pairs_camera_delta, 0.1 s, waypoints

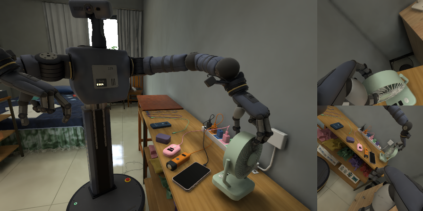R -317 38 443, -3 96 28, 94 -7 33, 80, tips 15 -1 124, 24 94 125, 6 94 125, -10 40 66, -22 39 59. L 270 96 482, 2 95 32, -54 -26 80, 41, tips 14 -19 124, 24 -74 125, 6 -75 125, -10 -42 56, -22 -42 51. Base. Camera 442, 3 -96 -28

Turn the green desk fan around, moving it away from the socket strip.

R: position x=-1 y=+0 z=+0 rotation rx=-0.2 ry=-0.5 rz=+0.1 grip=+1 thumb thumb_x=+0 thumb_y=+0 thumb_z=+0 index index_x=+0 index_y=+0 index_z=+0 middle middle_x=+0 middle_y=+0 middle_z=+0 ring ring_x=+0 ring_y=+0 ring_z=+0 little little_x=+0 little_y=+0 little_z=+0 | L: position x=-10 y=-2 z=-7 rotation rx=-1.1 ry=+12.5 rz=+3.5 grip=-15 thumb thumb_x=+1 thumb_y=-22 thumb_z=-5 index index_x=-1 index_y=+10 index_z=-2 middle middle_x=-1 middle_y=+10 middle_z=-3 ring ring_x=+1 ring_y=+0 ring_z=+0 little little_x=+0 little_y=+0 little_z=+0 | base forward=+0 left=+0 turn_left=-0.1
